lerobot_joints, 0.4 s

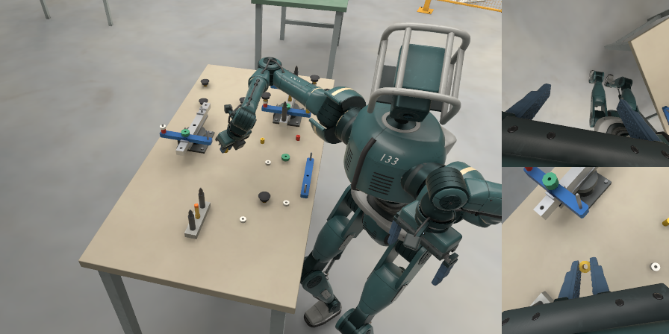R joints 121 85 -120 130 68 -106 -55, 335 -442 148, 7 -49 -87, -99 -12 0, 17. L joints 3 123 30 120 -45 98 -139, 289 300 344, 0 0 -100, 0 -100 0, 110. Torso joints 404. Base. Camera 858 547 1065, -40 -63 -67, -85 53 1
{"right_j1.pos": 120.7, "right_j2.pos": 84.7, "right_j3.pos": -120.1, "right_j4.pos": 130.3, "right_j5.pos": 67.9, "right_j6.pos": -106.3, "right_j7.pos": -55.5, "right_grip.pos": 15, "left_j1.pos": 3.4, "left_j2.pos": 123.0, "left_j3.pos": 29.7, "left_j4.pos": 119.7, "left_j5.pos": -44.7, "left_j6.pos": 97.6, "left_j7.pos": -139.0, "left_grip.pos": 100, "t1.pos": 404.3, "forward.pos": 0.0, "left.pos": 0.0, "turn_left.pos": 0.0}

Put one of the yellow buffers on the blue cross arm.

{"right_j1.pos": 122.5, "right_j2.pos": 96.7, "right_j3.pos": -113.4, "right_j4.pos": 121.5, "right_j5.pos": 61.1, "right_j6.pos": -105.5, "right_j7.pos": -81.9, "right_grip.pos": 0, "left_j1.pos": 3.3, "left_j2.pos": 123.1, "left_j3.pos": 29.6, "left_j4.pos": 119.7, "left_j5.pos": -44.8, "left_j6.pos": 97.6, "left_j7.pos": -139.0, "left_grip.pos": 100, "t1.pos": 404.3, "forward.pos": -0.1, "left.pos": 0.0, "turn_left.pos": 0.0}
